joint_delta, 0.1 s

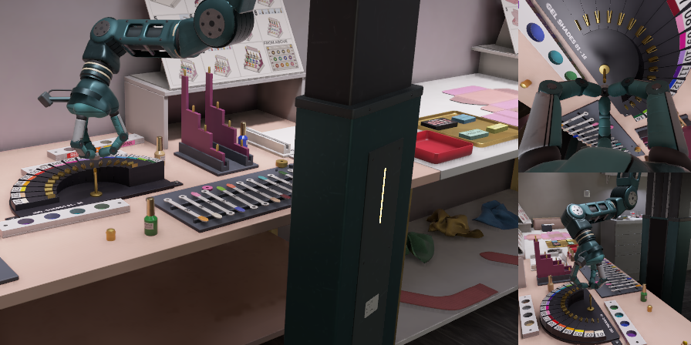R joints -12 10 75 40 -89 83, 402 140 90, 0 0 -100, 28 -96 0, 13, tips 0 -14 136, 13 7 136, -13 7 136. Torso joints 835. Base. Camera -716 1043 564, 58 -75 -33, -78 -62 4

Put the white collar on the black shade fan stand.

R493499479493528486487t500502499i497498498m503498497 B500500500
